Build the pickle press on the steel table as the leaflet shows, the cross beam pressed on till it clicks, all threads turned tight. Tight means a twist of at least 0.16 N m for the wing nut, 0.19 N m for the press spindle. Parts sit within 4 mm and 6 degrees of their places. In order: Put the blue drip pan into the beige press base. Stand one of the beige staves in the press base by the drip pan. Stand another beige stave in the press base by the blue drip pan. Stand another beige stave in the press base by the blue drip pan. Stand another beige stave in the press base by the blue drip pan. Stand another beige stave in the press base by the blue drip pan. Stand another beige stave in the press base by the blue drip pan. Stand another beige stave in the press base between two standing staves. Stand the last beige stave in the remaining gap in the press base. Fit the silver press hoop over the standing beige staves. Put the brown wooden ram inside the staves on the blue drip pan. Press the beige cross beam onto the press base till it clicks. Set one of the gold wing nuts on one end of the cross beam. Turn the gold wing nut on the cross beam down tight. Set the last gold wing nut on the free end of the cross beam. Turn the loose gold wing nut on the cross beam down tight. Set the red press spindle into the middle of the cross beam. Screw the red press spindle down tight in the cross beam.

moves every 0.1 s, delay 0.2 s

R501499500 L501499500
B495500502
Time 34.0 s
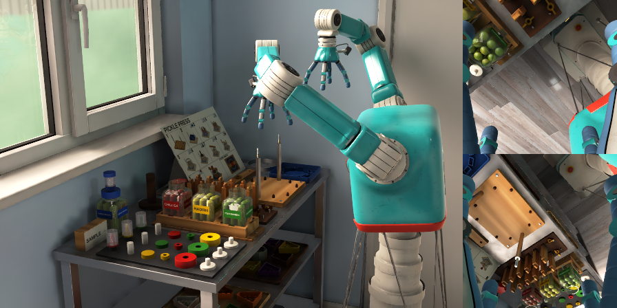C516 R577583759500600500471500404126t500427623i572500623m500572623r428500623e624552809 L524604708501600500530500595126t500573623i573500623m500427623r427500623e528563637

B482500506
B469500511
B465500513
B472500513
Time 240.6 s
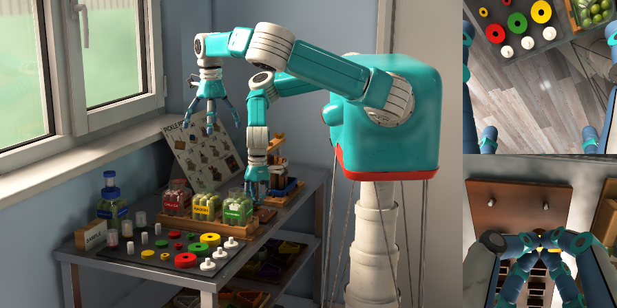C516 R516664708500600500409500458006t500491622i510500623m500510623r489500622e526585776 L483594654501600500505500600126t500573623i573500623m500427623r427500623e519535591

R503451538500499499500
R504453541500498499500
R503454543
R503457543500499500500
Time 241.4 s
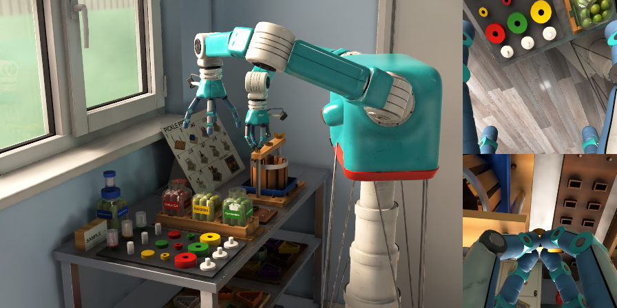C516 R518628742500600500411500454006t500491622i510500623m500510623r489500622e549557806 L483594654501600500505500600126t500573623i573500623m500427623r427500623e519535591

R501500509
Rt500502499r508500496
hold
hold
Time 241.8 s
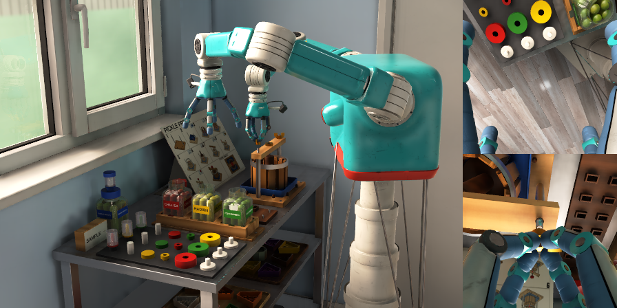C516 R518627748500600500411500454006t500491622i510500623m500510623r489500622e554556808 L483594654501600500505500600126t500573623i573500623m500427623r427500623e519535591

R502501499
R503503499
R503504499i490500495
R502503499
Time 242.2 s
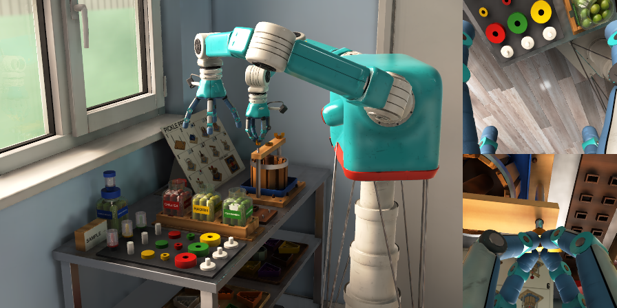C516 R519628747500600500411500454006t500490622i510500623m500510623r489500622e553557808 L483594654501600500505500600126t500573623i573500623m500427623r427500623e519535591

R501503499
R500503500
R499503501
R499502501
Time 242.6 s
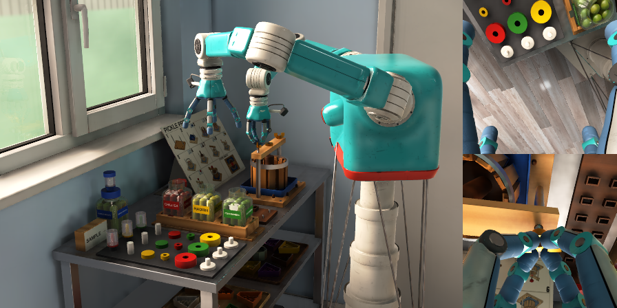C516 R519630747500600500411500454006t500490622i510500623m500510623r489500622e553558808 L483594654501600500505500600126t500573623i573500623m500427623r427500623e519535591

R500501501
R501501500
R501500500
hold
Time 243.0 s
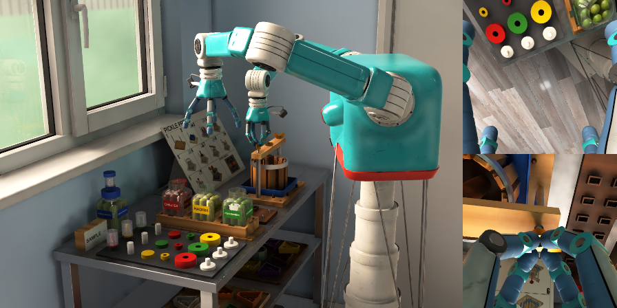C516 R518631747500600500411500454006t500490622i510500623m500510623r489500622e553558808 L483594654501600500505500600126t500573623i573500623m500427623r427500623e519535591

hold
R501502500e499498499
R501506500500503500500m501491495
R501504500500522500500t500502499m501491495
R501501500500541500500m501491495
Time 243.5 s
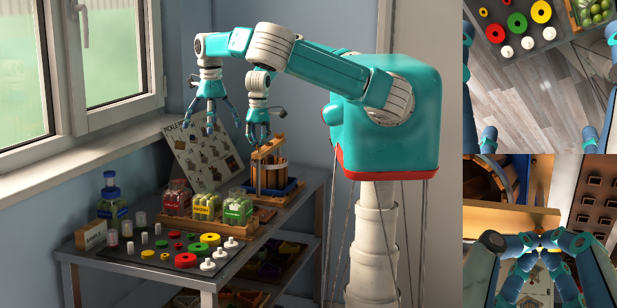C516 R518632747500600500411500454006t500490622i510500623m500510623r489500622e552558808 L483594654501600500505500600126t500573623i573500623m500427623r427500623e519535591

R501500500500550500500t500504498i492500495
R501500500500549500500m500492496r508500496
R501500500500531500500t500497500i500500498m500499498r501500498
R502500500500511500500t500485502i513500501m500513501r488500501
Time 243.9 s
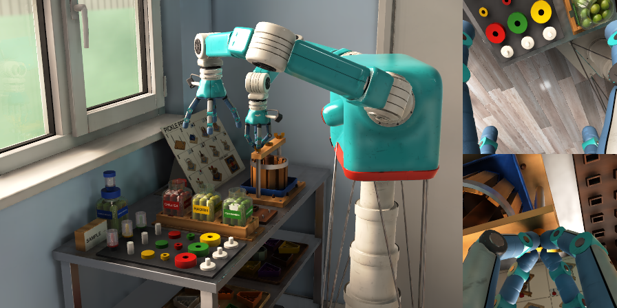C516 R518633747500600500401500512005t500491622i509500622m500510622r489500622e552559808 L483594654501600500505500600126t500573623i573500623m500427623r427500623e519535591

Rt500477502i523500501m500523501r479500501
Rt500480501i522500501m500523501r478500501
Rm500514500r486500500
Rr494500500
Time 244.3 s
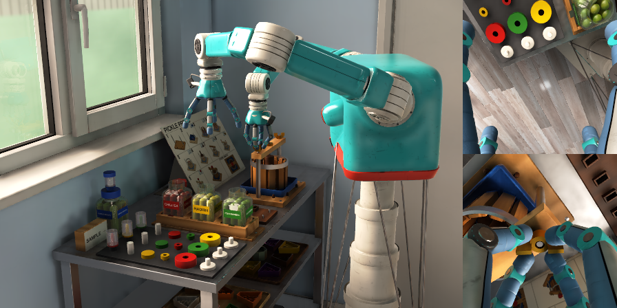C516 R518633747500600500405500530037t500473624i524500623m500524623r476500623e552559808 L483594654501600500505500600126t500573623i573500623m500427623r427500623e519535591

hold
hold
hold
R500497501
hold
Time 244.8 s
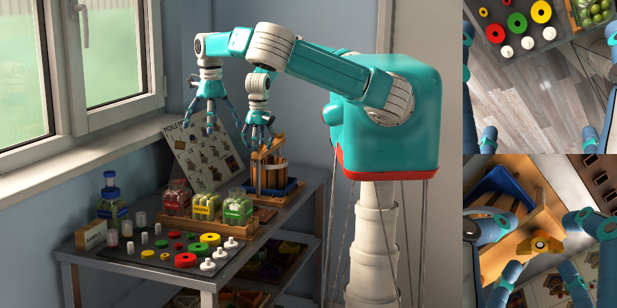C516 R518633747500600500405500530054t500466623i534500623m500533623r467500623e552559808 L483594654501600500505500600126t500573623i573500623m500427623r427500623e519535591

hold
R501499500
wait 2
R498499501
R494499502
R492499503
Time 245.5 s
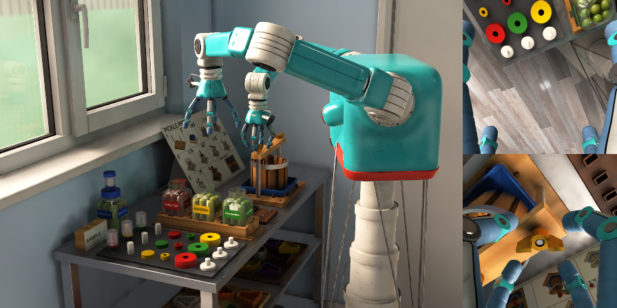C516 R518633748500600500405500530054t500466623i534500623m500534623r467500623e552559808 L483594654501600500505500600126t500573623i573500623m500427623r427500623e519535591

R492499502e498497499
R493498499
R495498495499499501500
R495499493499498501500
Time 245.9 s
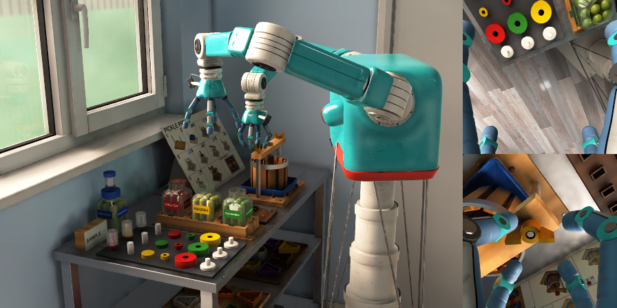C516 R515633749500600500405500530054t500466623i534500623m500534623r467500623e551559807 L483594654501600500505500600126t500573623i573500623m500427623r427500623e519535591

R493499493500497500500
R489498495501497500500
R487499499500497500500
R489499505500497500500
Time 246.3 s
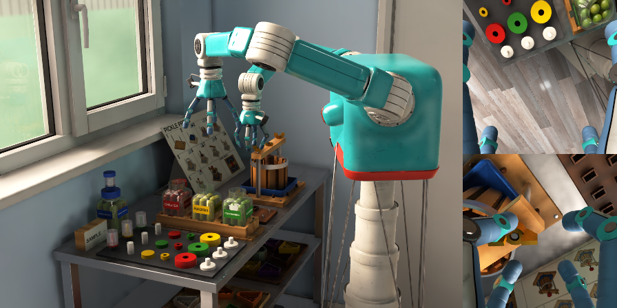C516 R511633746500600500404500527054t500466623i534500623m500534623r467500623e548560805 L483594654501600500505500600126t500573623i573500623m500427623r427500623e519535591

R492499509500497500500
R495499512500497500500
R500499515500496500500
R505500515500496501500t500503499
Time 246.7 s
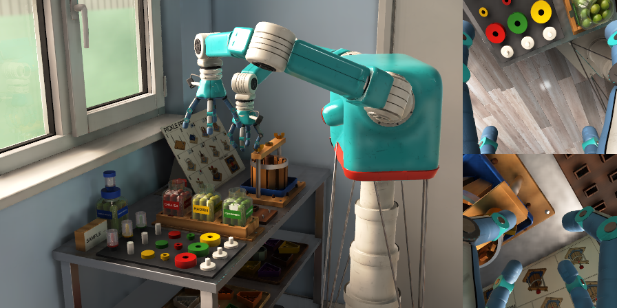C516 R507633748500600499403500522056t500464623i534500623m500534623r467500623e548560805 L483594654501600500505500600126t500573623i573500623m500427623r427500623e519535591

R510500513501496501500
R515500508501496500500
R517500502500497499500t500498501
R516500495500497499500t500496501
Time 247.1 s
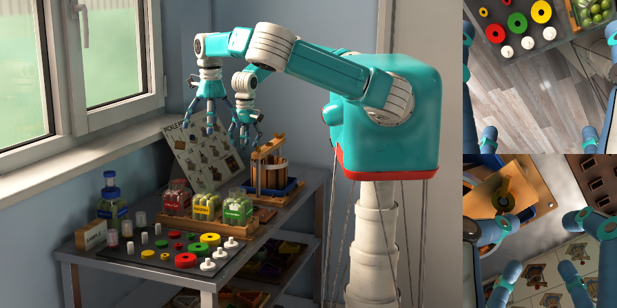C516 R508633753499600500401499517050t500470622i534500623m500534623r467500623e552559808 L483594654501600500505500600126t500573623i573500623m500427623r427500623e519535591

R514499491500496500500t500495502
R510499486500496500500t500494502
R504499484500497500500t500494502
R498499484500497500500t500495501
